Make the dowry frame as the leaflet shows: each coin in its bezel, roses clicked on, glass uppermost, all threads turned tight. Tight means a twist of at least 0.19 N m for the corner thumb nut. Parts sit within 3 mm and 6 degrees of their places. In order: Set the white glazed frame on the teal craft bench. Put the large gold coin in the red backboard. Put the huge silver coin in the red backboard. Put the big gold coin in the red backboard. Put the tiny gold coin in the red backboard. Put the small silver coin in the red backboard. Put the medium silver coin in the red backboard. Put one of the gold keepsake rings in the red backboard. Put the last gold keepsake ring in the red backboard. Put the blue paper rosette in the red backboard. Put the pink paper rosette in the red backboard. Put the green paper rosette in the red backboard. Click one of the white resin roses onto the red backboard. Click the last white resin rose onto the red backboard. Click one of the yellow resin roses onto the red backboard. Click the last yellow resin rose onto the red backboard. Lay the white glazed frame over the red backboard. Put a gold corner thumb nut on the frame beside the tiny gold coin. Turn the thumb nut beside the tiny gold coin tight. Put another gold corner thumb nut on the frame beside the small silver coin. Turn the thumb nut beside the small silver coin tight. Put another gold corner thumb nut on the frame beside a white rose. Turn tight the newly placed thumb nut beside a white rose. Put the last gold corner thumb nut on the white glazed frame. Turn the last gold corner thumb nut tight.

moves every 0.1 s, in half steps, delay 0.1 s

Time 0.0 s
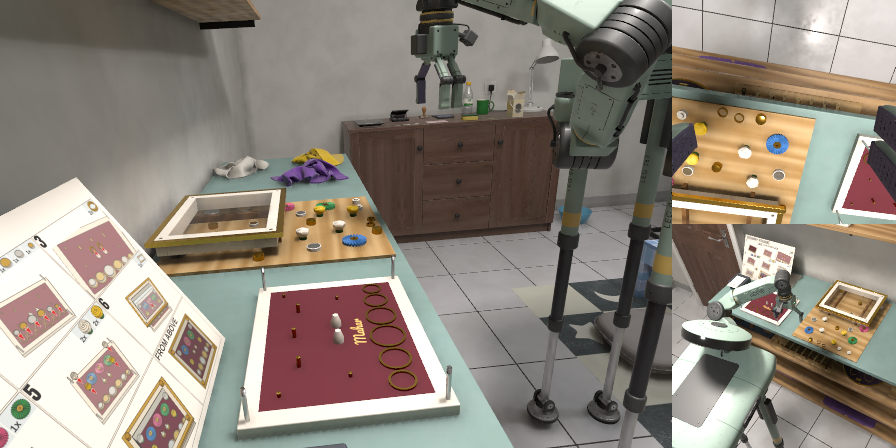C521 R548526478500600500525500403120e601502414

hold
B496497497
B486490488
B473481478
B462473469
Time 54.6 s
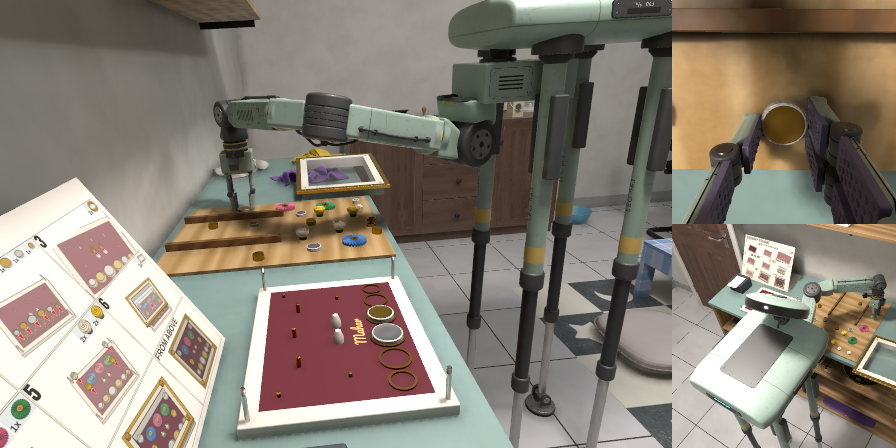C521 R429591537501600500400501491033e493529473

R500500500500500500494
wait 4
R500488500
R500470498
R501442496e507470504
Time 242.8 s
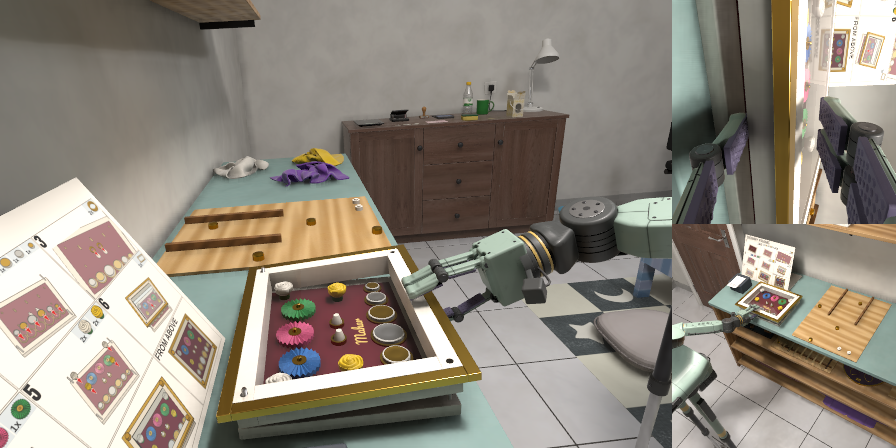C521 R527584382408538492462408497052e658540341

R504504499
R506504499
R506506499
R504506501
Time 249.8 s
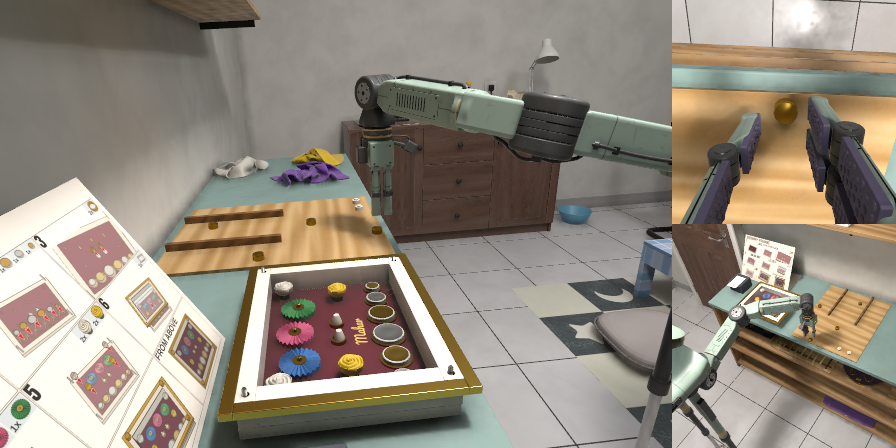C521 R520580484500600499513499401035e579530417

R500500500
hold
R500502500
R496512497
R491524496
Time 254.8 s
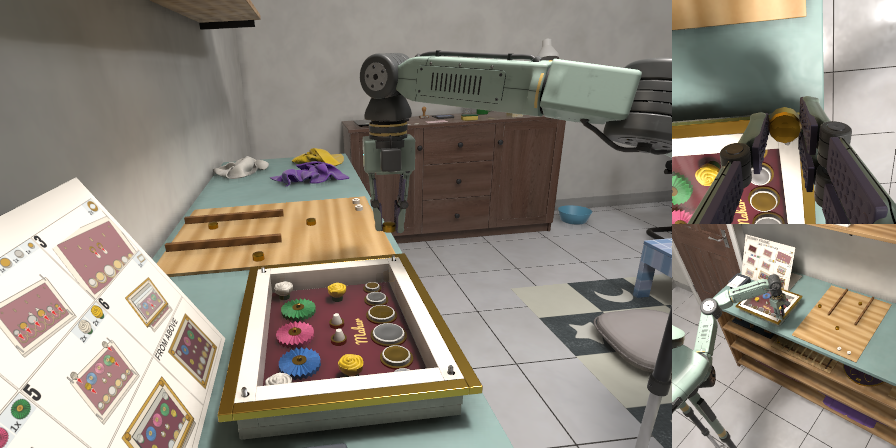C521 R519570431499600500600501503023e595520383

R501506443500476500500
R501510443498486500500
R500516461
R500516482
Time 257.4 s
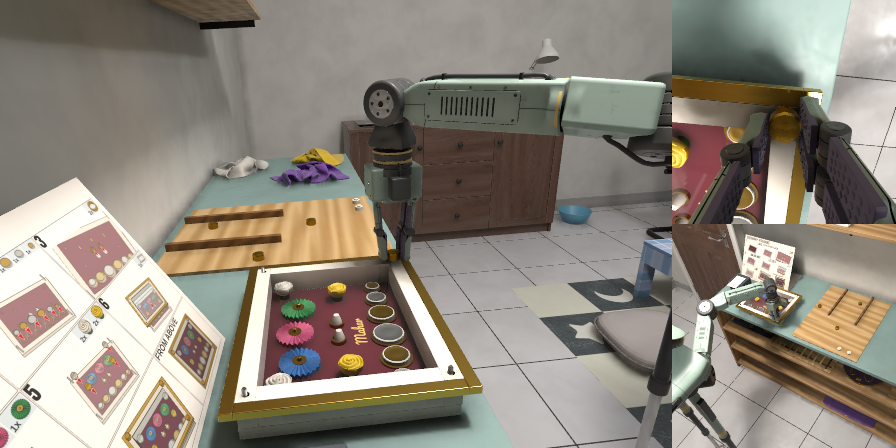C521 R520580422500600500598500519023e598523377

hold
R500502500500544500500
R500502502500588500500e496514497
R500502500500604500500
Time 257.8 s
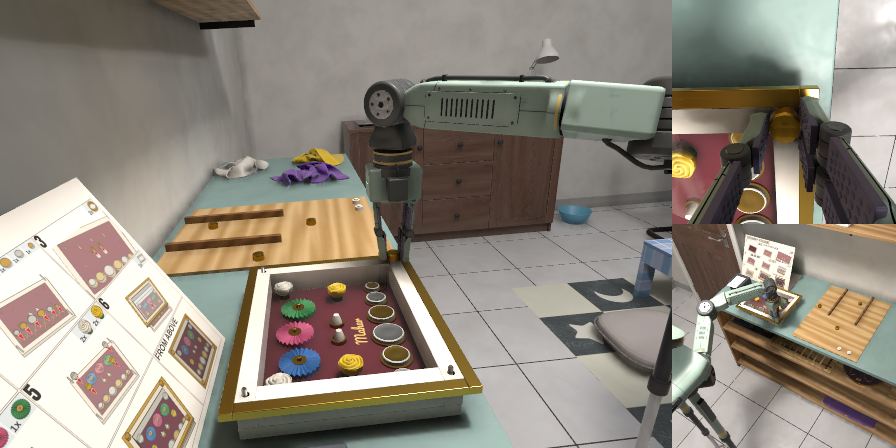C521 R520580422499600500600501497023e598524377

R500502500500604500500e496516497
R500502500498604500500
R500502500498606500500e496514499
R500502500500606500500
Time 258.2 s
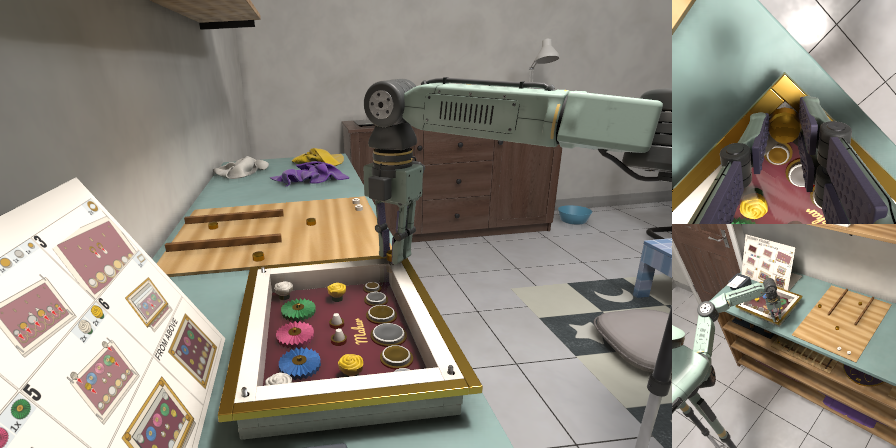C521 R520580422499600500568500427023e598527376

R500502500498604498500e496510501
R500502500498606500500
R500502500498606500500
R500502500498604500500e496510501
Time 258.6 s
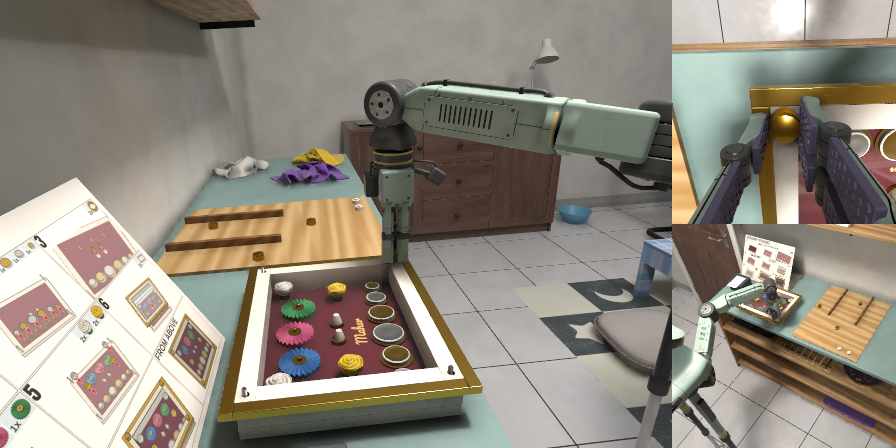C521 R520580422499600500496500400023e597530375

R500502500498604500500
R498502500498604500500e498508502
R498502500498606500500
R498502500498606500500e498506502
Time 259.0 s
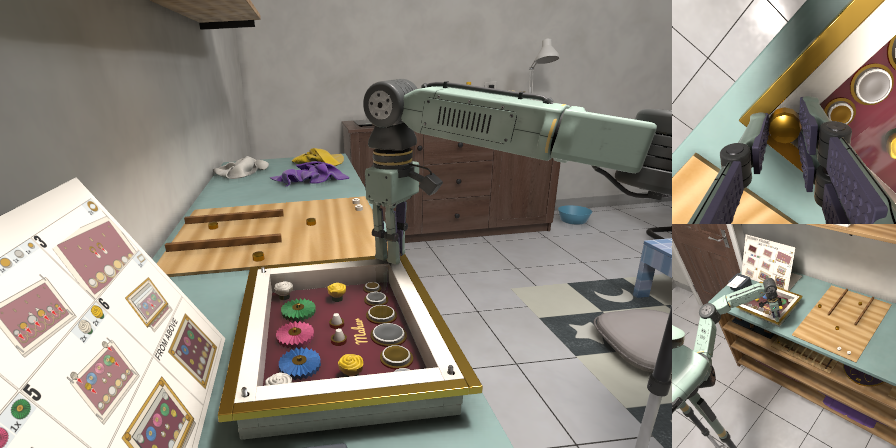C521 R520580422500600500427500431023e596533375

R498502500500606502500
R498502500500604502500
R498502500500604500500e498504502
R498502500500604500500
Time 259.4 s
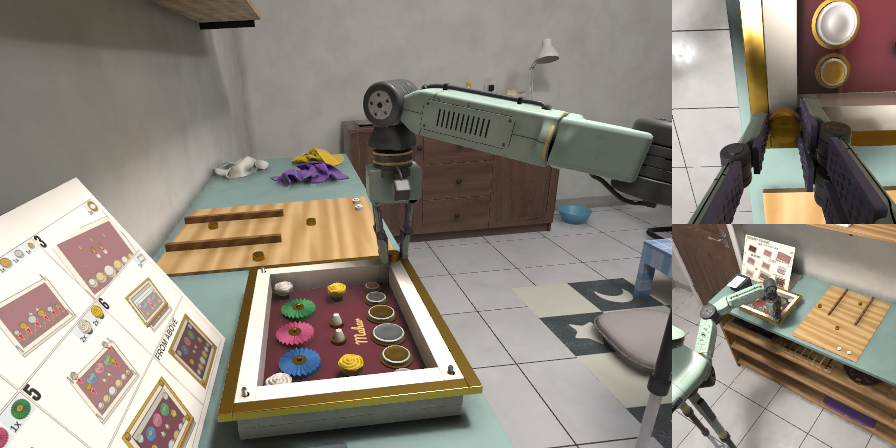C521 R520580422500600500400500494023e596535375

R498500500500606502500
R498500500500606502500e498504500
R498500502500604500500
R498500502500604500500
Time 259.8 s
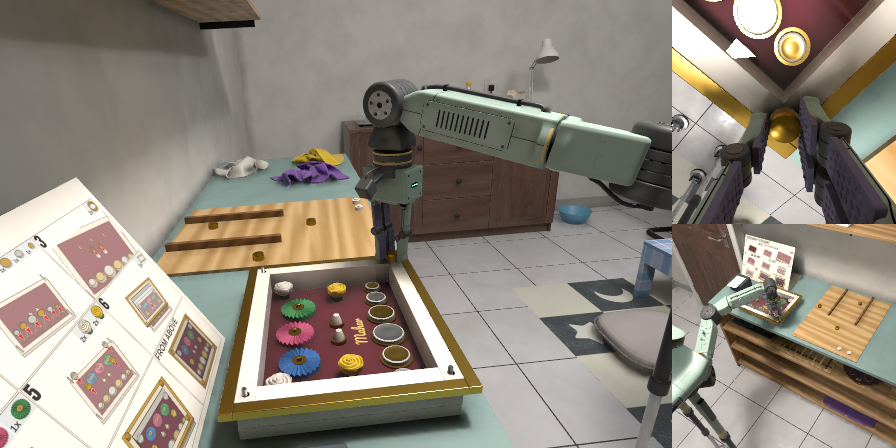C521 R520580422500600500432500574023e595537376

R498500502500604500500e500504500
R498500502500604502500
R500500502500598500510
R500500502500564500500e500502500
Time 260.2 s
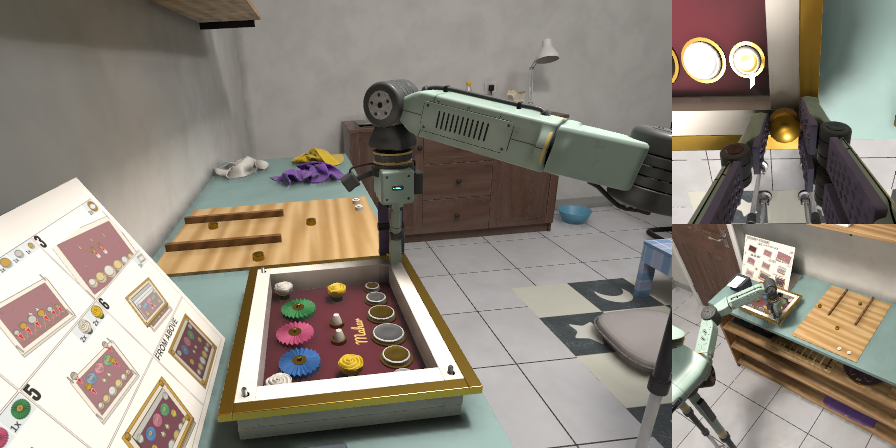C521 R520580422500600499503501600023e595538376

hold
R500500498
R500500498502492500500
R498500500502456500500
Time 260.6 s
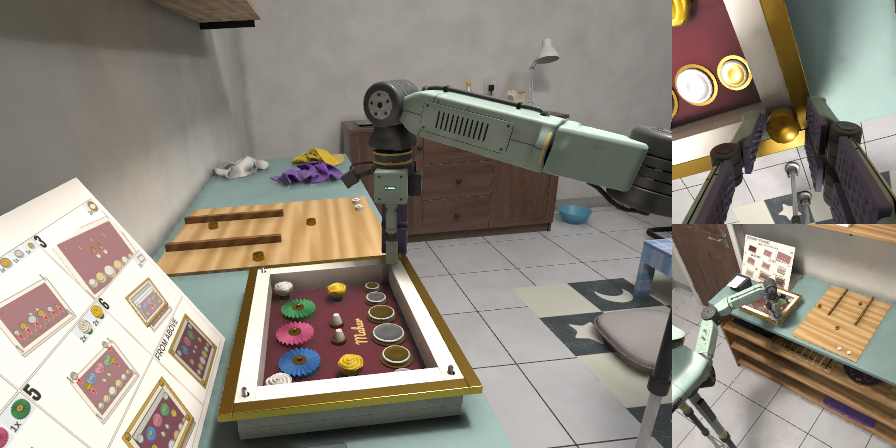C521 R520580422500600499521501598033e595538376

R500500500500418500500e500496500
R500500500500398500500
R500500500500396500500e502490500
R500502500500394500500
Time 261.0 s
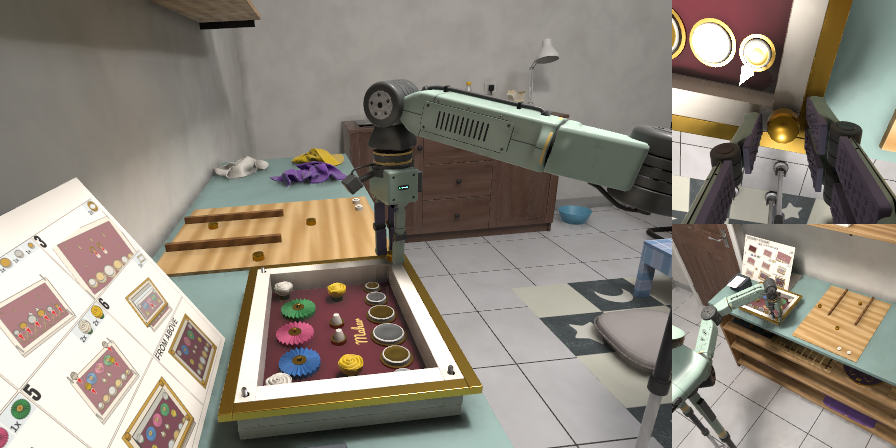C521 R520580422500600500461500592033e595538375

R500500500500394500500e502490500
R500498500500394500500
R500498500500396500500e502490500
R500500500500396500500
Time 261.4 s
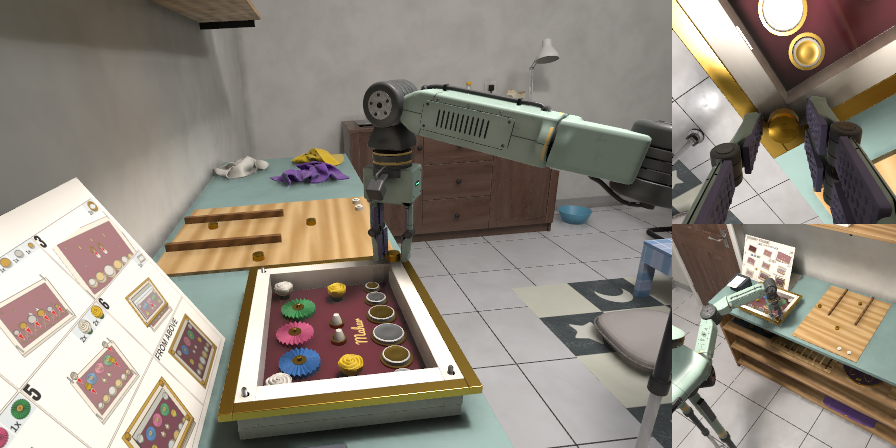C521 R520580422500600499407500537033e595536376

R500500500500396500500e504490499
R500502500500398500500
R500500500500394500500e502492500
R500500500502392502500
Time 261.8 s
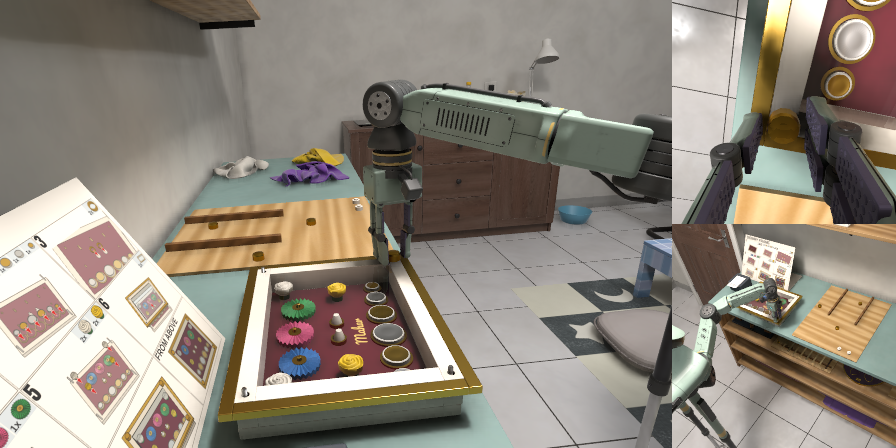C521 R520580422500600499404500471033e596534376

R500498500500394502500e504488499
R500500500500396500500
R500500500500394500500e502486502
R500500500502396500500
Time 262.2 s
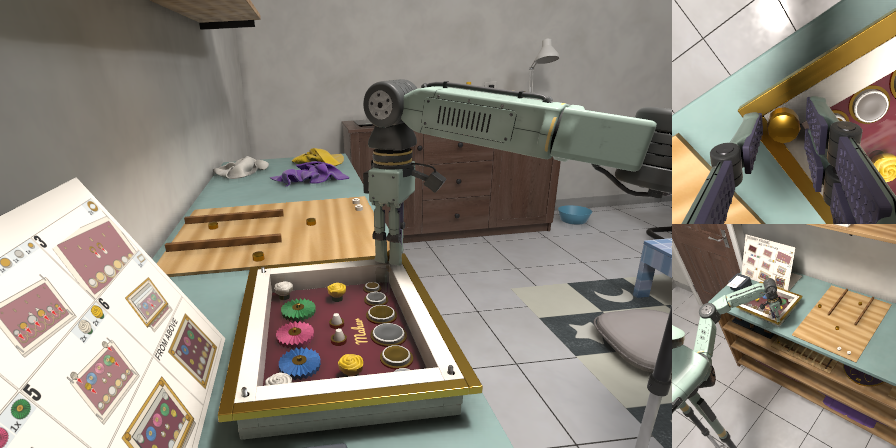C521 R520580422500600499464499407033e596532376

R500498500502396500500e504486501
R500502500500396500500
R500500500500394500500e502488502
R500500502500396500500
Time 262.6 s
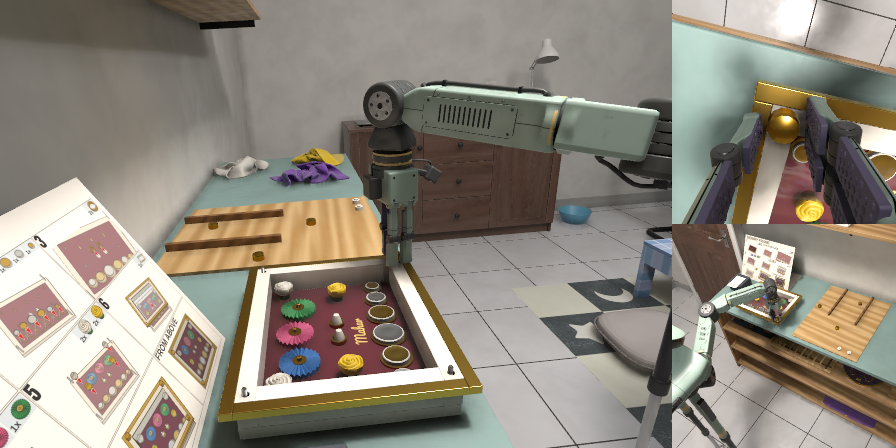C521 R520580422500600499541500409033e597530376

R500500500500398500500e504484503
R500500500502394500500
R500498500500394502500e506482501
R500500500500396500500
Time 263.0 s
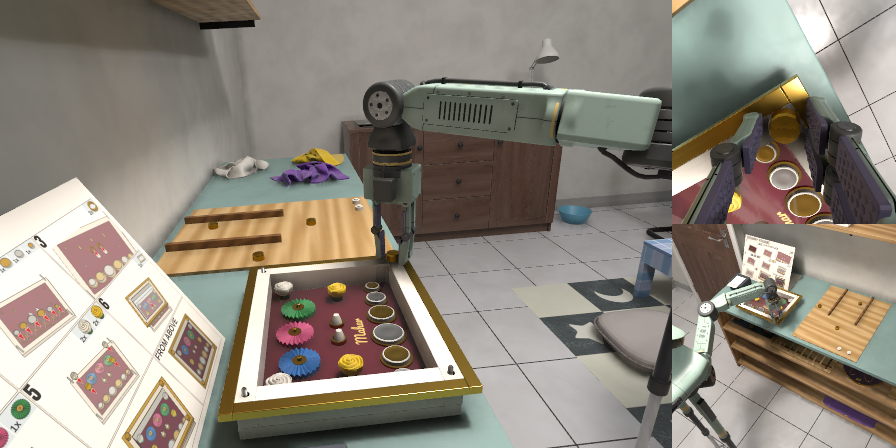C521 R520580422500600500593500464033e597527376

R500500500500402500500e505482503
R500500498500440500500
R500500500500478500500
hold
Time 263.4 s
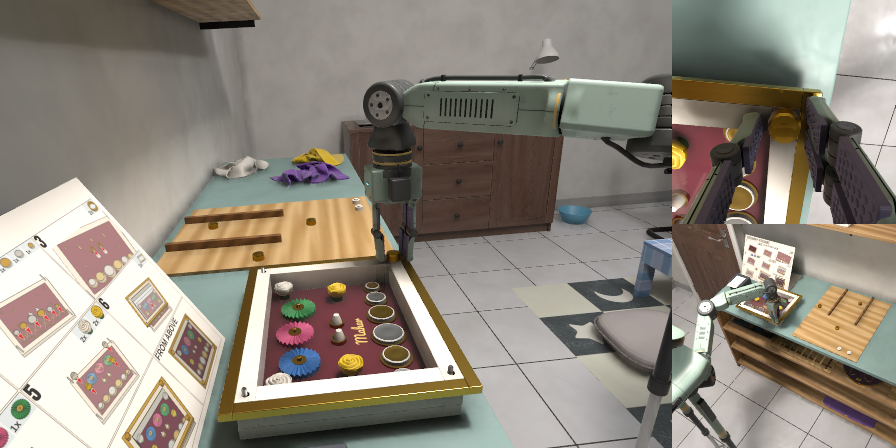C521 R520580422500600499598500520033e598523377

R500500500500500500467
hold
hold
hold
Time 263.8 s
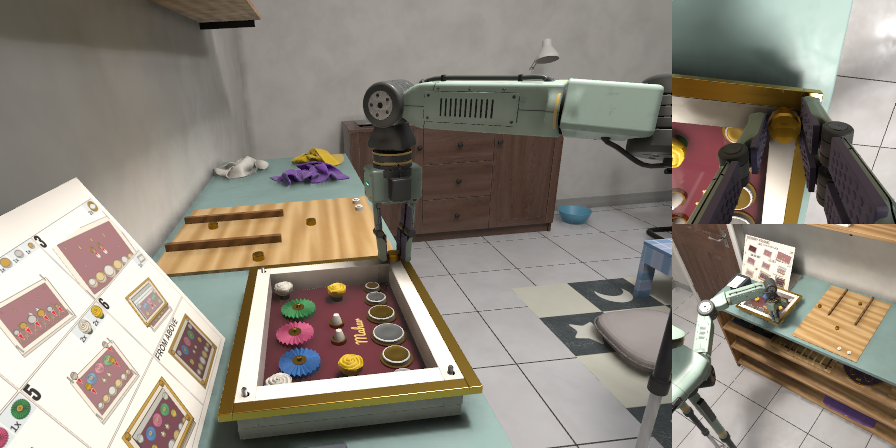C521 R520580422500600499598500520024e598524377

hold
hold
hold
hold
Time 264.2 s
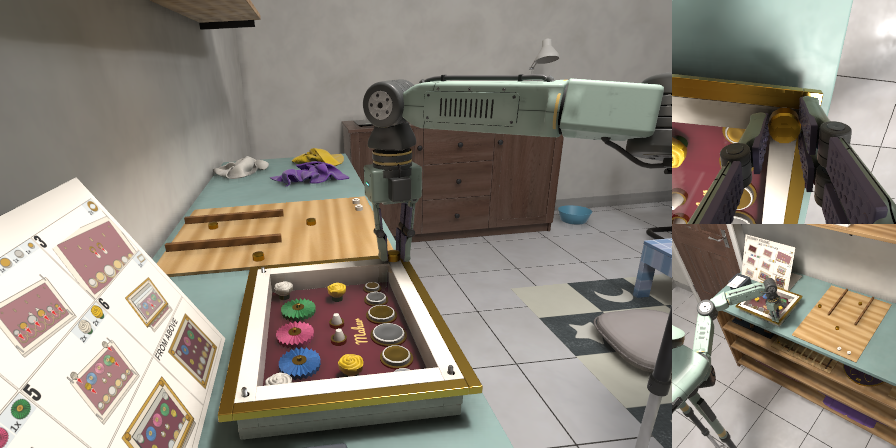C521 R520580422500600499598500520023e598524377

R500500500500544500500
R500500500500588500500e499514496
R500500500500602500500
R500500500500604500500e496514497
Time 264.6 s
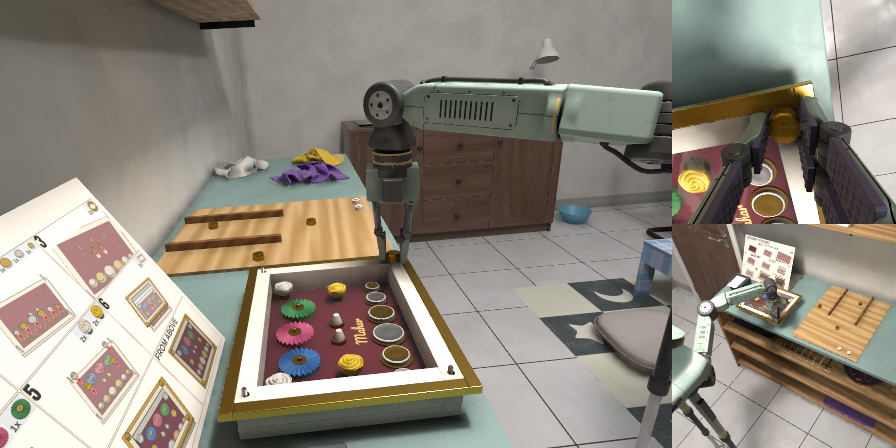C521 R520580422500600500598500478023e598525377

R500500500500604500500
R500500500500608500500e496514497
R500500500500604500500
R500502500500604500500e496512499
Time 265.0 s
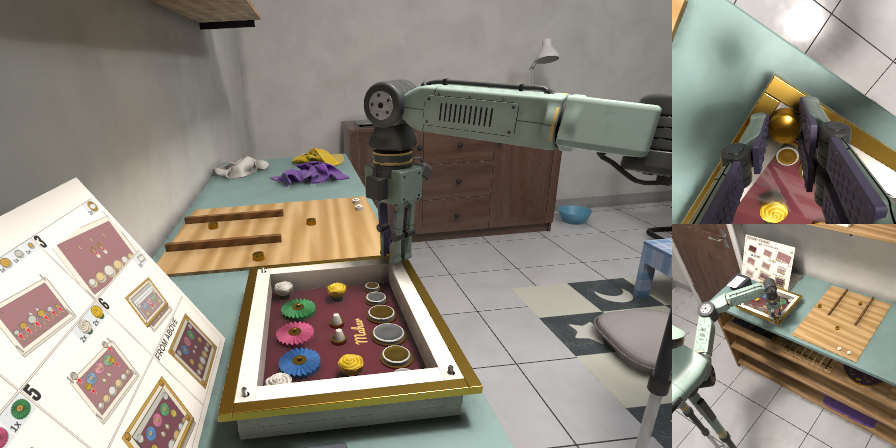C521 R520580422499600500553500415023e597529376

R500502500498604500500
R500502500498608500500e496510501
R500502500498604500500
R500502500498604500500e496510501
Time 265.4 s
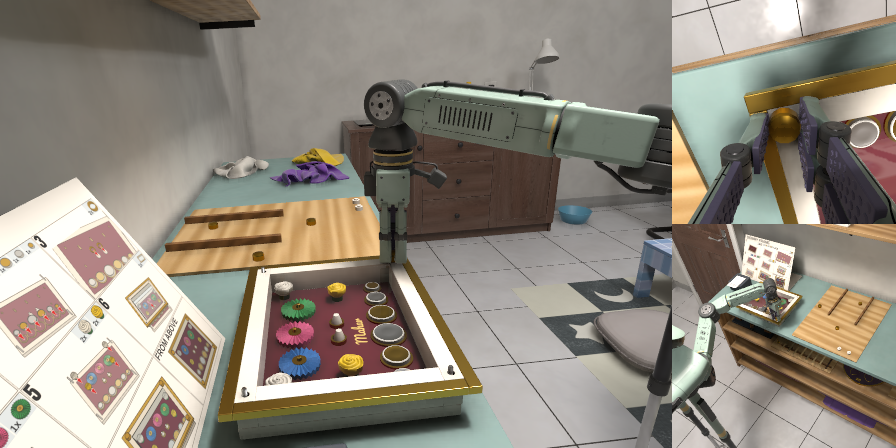C521 R520580422499600500478500402023e597531375

R498502500498606500500
R498502500498608500500e498506502
R498502500500604500500
R498502500500604500500
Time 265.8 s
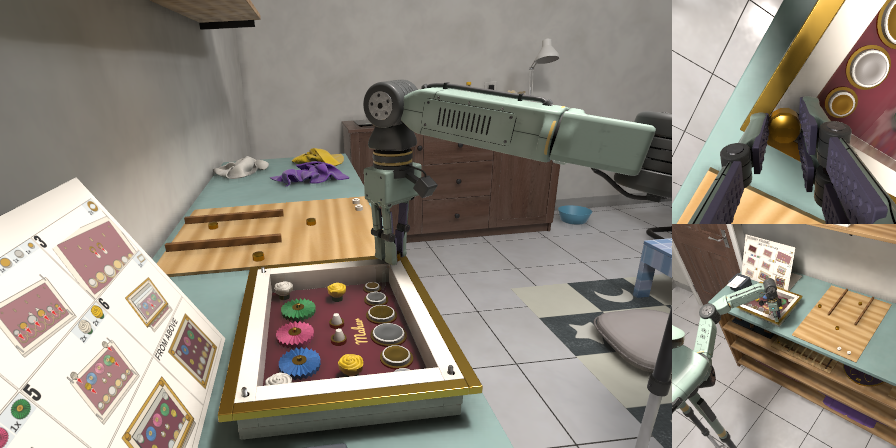C521 R520580422500600500415500447023e596534375

R498502500500604500500e498508500
R498502500500606500500
R498502500500604500500e498502502
R498502500500604500500
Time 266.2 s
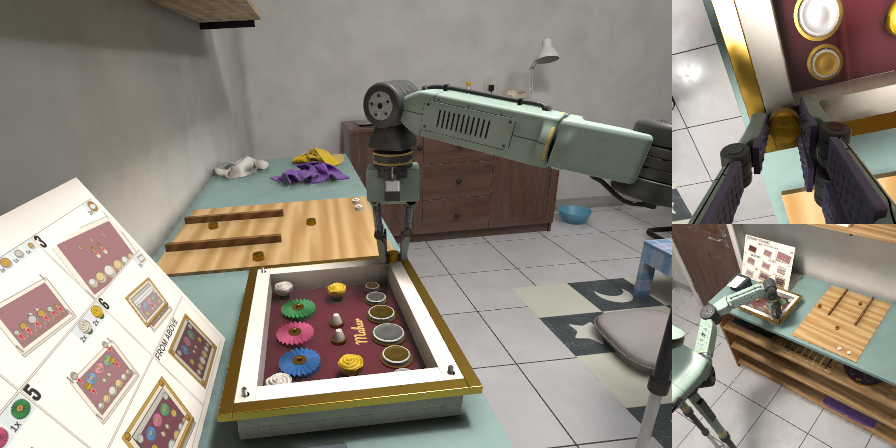C521 R520580422500600500403500523023e596536375

R498502500500604500500
R498502500500606500500e498504502
R498502502500604500500
R498502502500604502500
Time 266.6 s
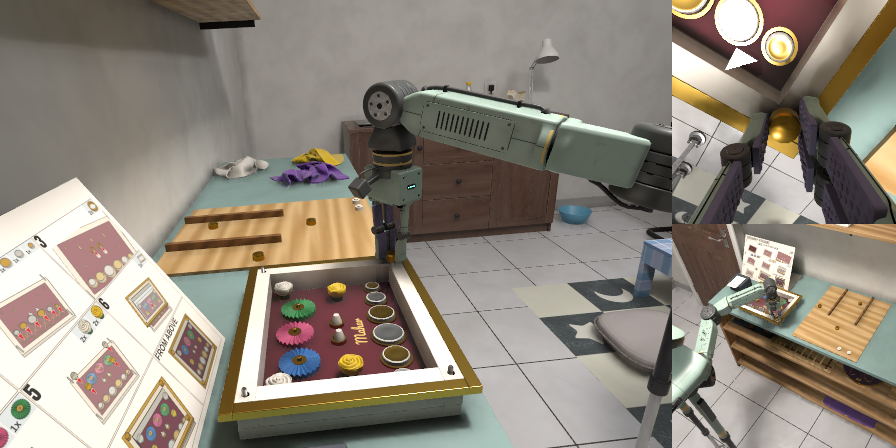C521 R520580422500600500440500580023e595537375

R500502502500604502500e498506500
R500502502500598500510
R500502500500562500500
hold
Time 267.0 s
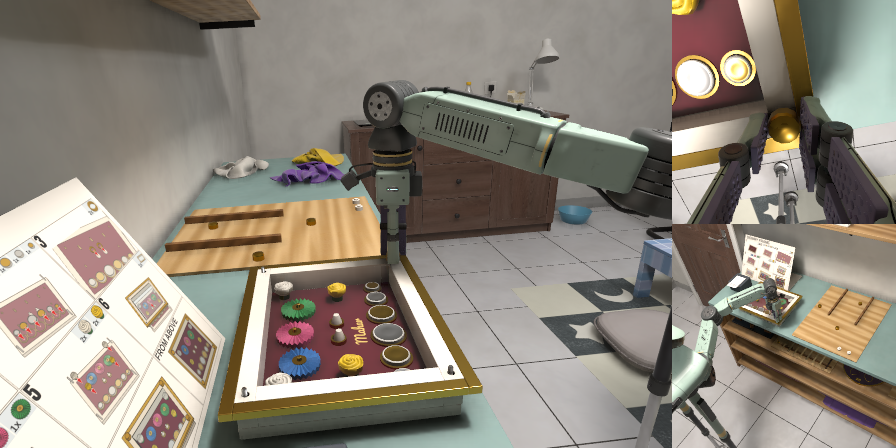C521 R520580422500600500518500598027e595539375

hold
R500498500500494500500
R498500500500458500500e500490502
R500500500500416500500
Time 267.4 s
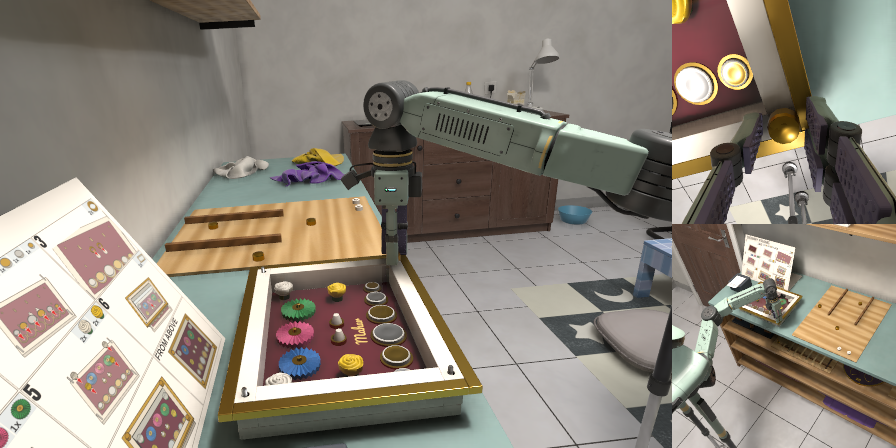C521 R520580422500600500516500599033e595539375

R500500500500398500500
R500500500500394500500e502490500
R500500500500396500500
R500498500500396500500
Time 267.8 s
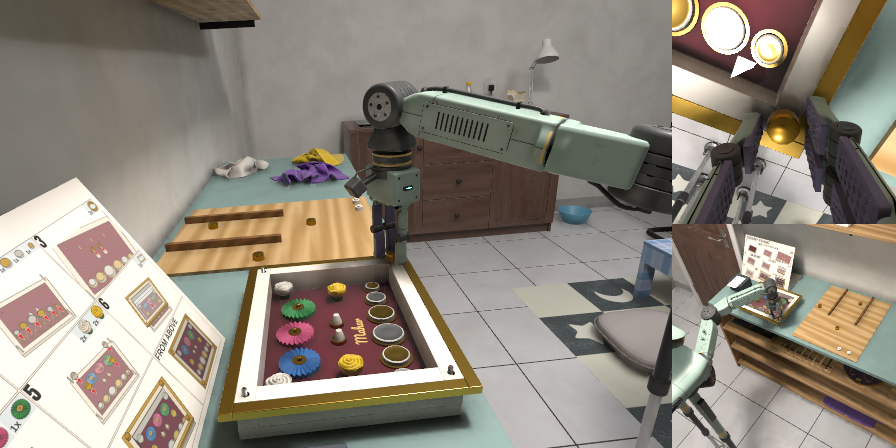C521 R520580422500600500444500583033e595537376

R500500502500396500500e502492500
R500500500500394500500
R500498500500396502500
R500500500500396500500e502490500
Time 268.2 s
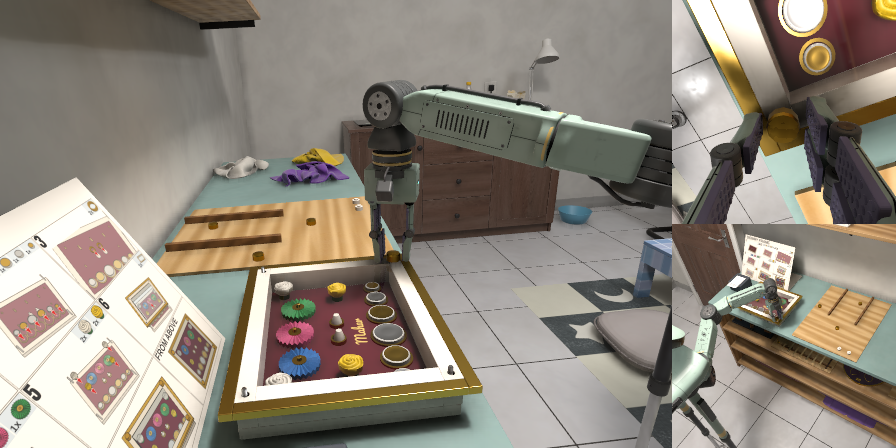C521 R520580422500600500402500519033e595536376

R500500500500394500500
R500500500500394500500e504490499
R500500500502394500500
R500500500500396500500e504490499
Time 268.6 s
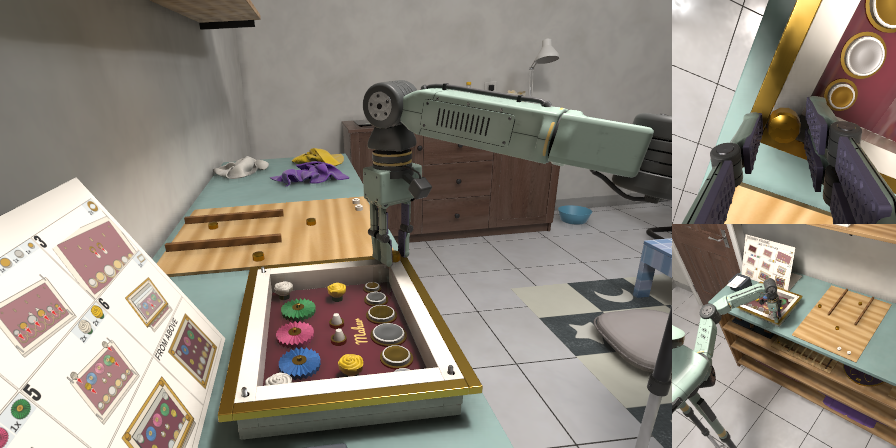C521 R520580422500600500418500443033e596534376

R500500500500396500500
R500500500500396500500e504486501
R500500500500396500500
R500498500500396502500
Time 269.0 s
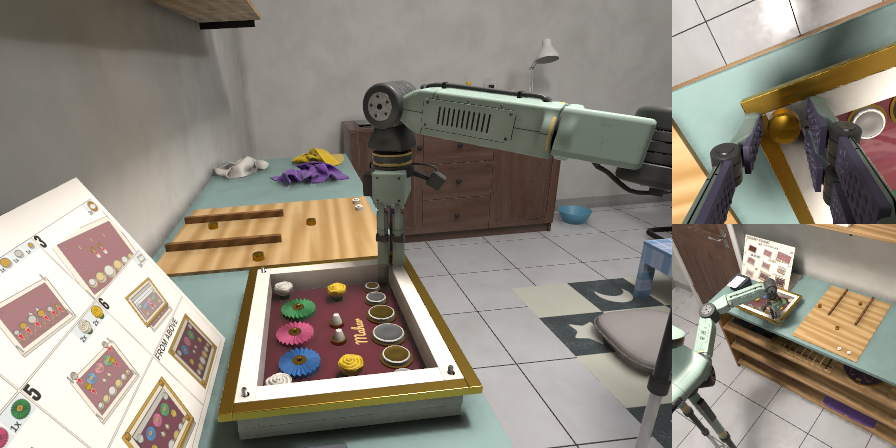C521 R520580422500600500482500402033e596532376

R500500500500396500500e504486501
R500500500502394500500
R500498500502394500500e504484501
R500500500500396500500
